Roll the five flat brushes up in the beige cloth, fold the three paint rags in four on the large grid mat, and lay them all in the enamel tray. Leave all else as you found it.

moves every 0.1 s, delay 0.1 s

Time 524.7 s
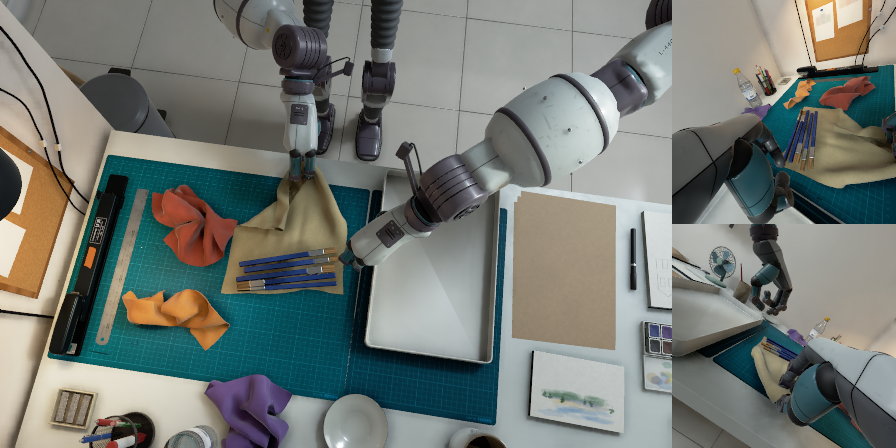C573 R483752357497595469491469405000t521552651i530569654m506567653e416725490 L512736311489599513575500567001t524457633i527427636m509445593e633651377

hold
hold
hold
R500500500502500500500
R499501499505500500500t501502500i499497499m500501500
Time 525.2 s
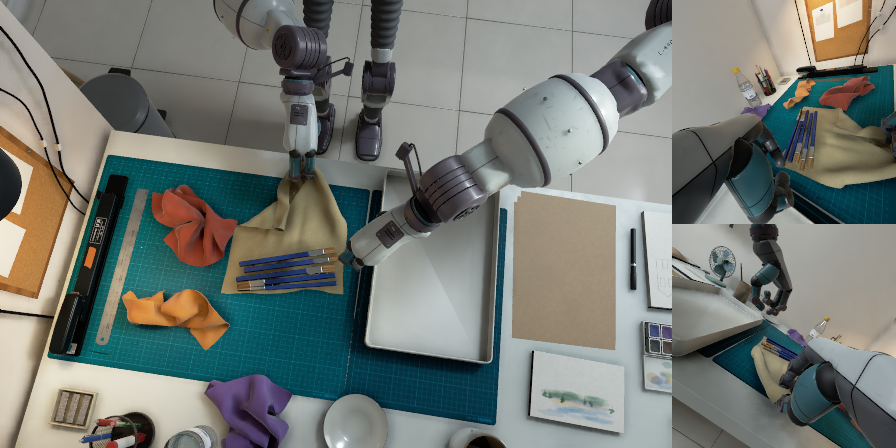C573 R482752357497595469491469405000t521552651i530569654m506567653e416725490 L511736311489598513575500567001t524457633i527427636m509445593e633651377

R499501498507500500500t501495501i500502500m500505501
R499501499507500499500t500492502i500503501
R499501499507500499500t500488502i500507501m500508501
R499500499506500500500t500494502i500504501m500503501
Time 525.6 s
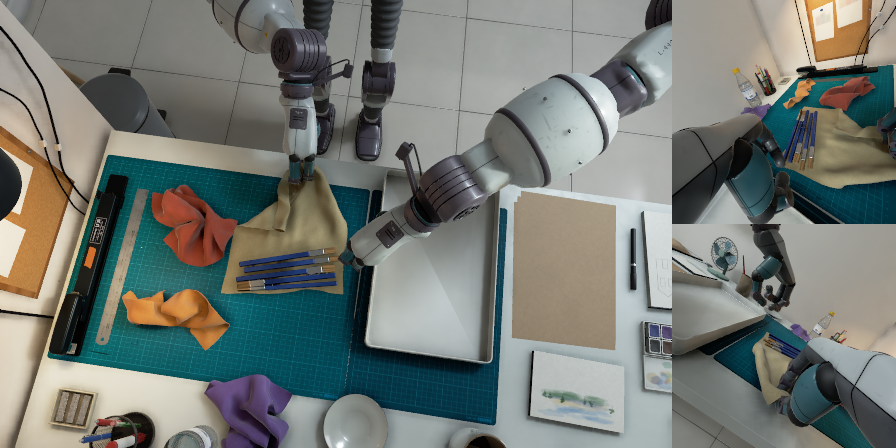C573 R482752357498597477490477403002t522548652i530570654m506571654e416726486 L511736311489598513575500567001t524457633i527427636m509445593e633651377

R499499498506500500500t500494500i500505500m500504500
R499500499506500499500t500499500i500501500m500501500
R499499498507500499500t500496500i500504500m500504500
R499498498506500499500t500499500i500501500m500501500
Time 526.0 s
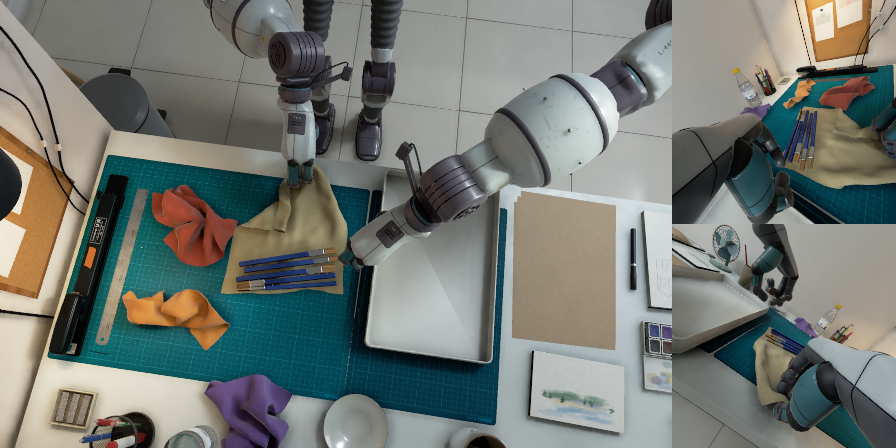C573 R482752357498599486490485402015t521540653i530576655m506576654e416726481 L512736311489598513575500567001t524457633i527427636m509445593e633651377

R499492498504498500500t500496500i500504500m500504500
R498487499503497500500t500499500i500501500m500501500
R498482498502496500500t500495500i500504500m500504500e490496486
R497483499502496500500t500498500i500501500m500501500
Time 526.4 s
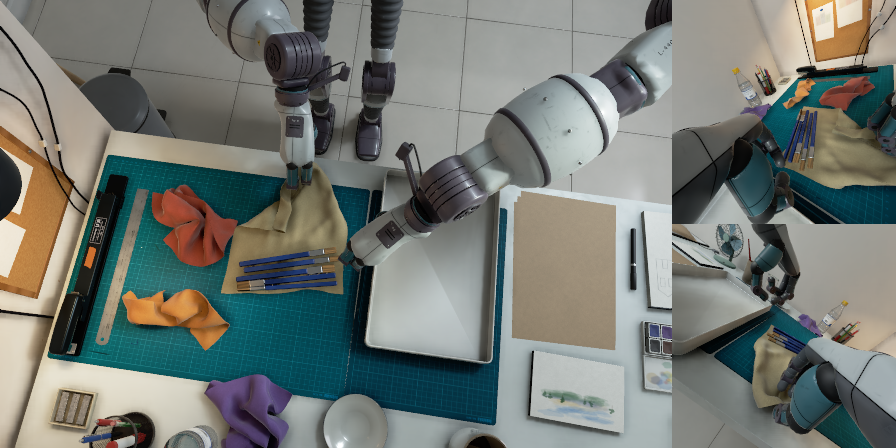C573 R481749357499600492493492401022t521537653i530579655m506579654e416726477 L512736311489598513575500567001t524457633i527427636m509445593e633651377

R497483499502496500500t500495500i500504500m500504500
R497484498502495500500t500494500i500507500m500507500
R495488493501490500500t500491500i500510500m500510500
R492491488500485499500t500491500i500510500m500510500
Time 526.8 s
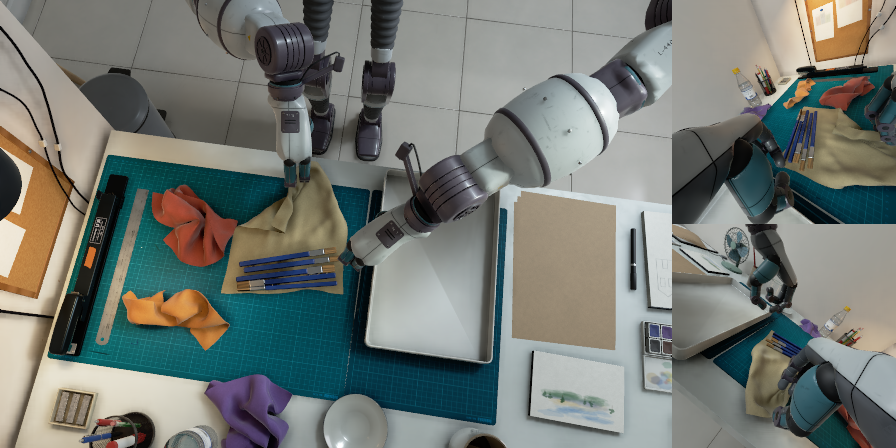C573 R480743356500600494498494400028t521533653i530582655m506582654e412724472 L511736311489598513575500567001t524457633i527427636m509445593e633651377

R489493485500482499500i500506500
R489494485500481499500
R489494485500481499500
R489494485499481499500
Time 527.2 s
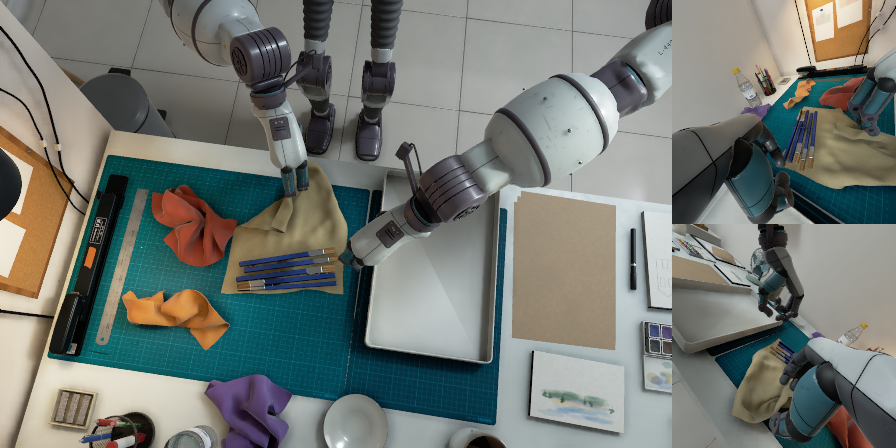C573 R477739351501600494523494403049t521524653i530593655m506593654e400718465 L511736311489599513575500567001t524457633i527427636m509445593e633651377

R489494485499481499500
R489494485499482499500
R488494484500482498500
R489494484500481498500
